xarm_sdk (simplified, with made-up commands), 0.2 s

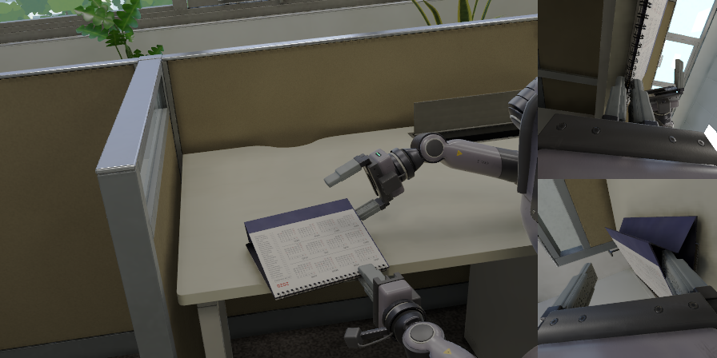R 355 -421 88, 92 13 -38, -37 -5 -93, 94. L 345 -271 6, 15 -99 -1, 0 -1 100, 11. Camera 581 556 618, -8 -90 -43, -99 12 -8
right.set_servo_cartesian([354.9, -421.4, 88.3, -112.2, 0.3, -81.9])
right.set_gripper_position(850)
left.set_servo_cartesian([345.2, -271.4, 6.2, 90.7, -0.3, 8.8])
left.set_gripper_position(98)

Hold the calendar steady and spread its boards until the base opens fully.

right.set_servo_cartesian([357.9, -432.7, 93.2, -112.0, 0.2, -81.9])
left.set_servo_cartesian([344.4, -271.1, 6.2, 90.6, -0.6, 8.2])
left.set_gripper_position(67)
